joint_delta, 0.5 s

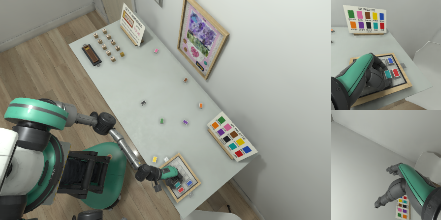R joints 60 -10 -6 127 -1 -89 101, 515 -99 559, 67 72 17, 74 -65 -13, 96, tips 15 -12 123, 21 106 124, 4 106 125, -13 107 122, -28 104 102. L joints 39 12 -45 87 -8 -65 107, 633 14 20, 46 -49 -74, -73 -69 0, 15, tips 15 -25 124, 15 -65 126, 7 -45 64, -10 -41 58, -22 -41 52. Torso joints 269. Base. Camera 538 46 1004, -2 35 -94, 99 12 3

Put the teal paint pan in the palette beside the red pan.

L499500500498499502500507t500505500i500495500m500500500r500501501l500500500 B500500500
